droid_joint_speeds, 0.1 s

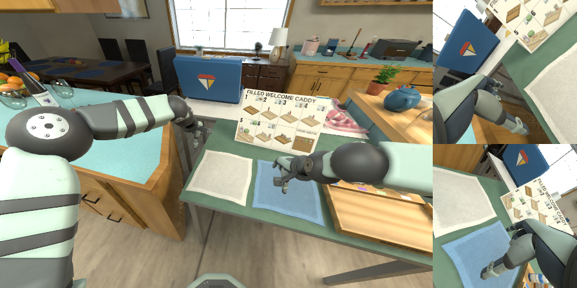R joints 156 46 44 137 59 3 -9, 425 -214 959, 0 -1 -100, 100 2 0, 61, tips 13 -11 103, 13 89 104, 5 37 62, -8 34 56. L joints 128 13 52 79 47 -10 -28, 624 77 961, 0 0 -100, -99 17 1, 61, tips 12 10 103, 12 -89 104, 5 -37 62, -8 -34 56. Torso joints 634. Base. Head 0 42. Camera 138 -1 1374, 74 0 -67, 0 -100 0

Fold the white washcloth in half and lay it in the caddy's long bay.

[-0.53, -0.59, 0.06, -0.30, -0.16, 0.30, 0.49, 0.32, 0.001, 0.073, 0.016, -0.008, -0.071, 0.020, 0.000, 0.000, 0.000, 0.000, 0.000, 0.000, -0.08, 0.10, -0.02, 0.27, -0.11, 0.20, 0.03, 0.31, -0.001, -0.065, 0.010, 0.001, 0.020, 0.009, 0.000, 0.000, 0.000, 0.000, 0.000, 0.000, -0.001, 0.000, 0.000, 0.00, 0.00, 0.00]
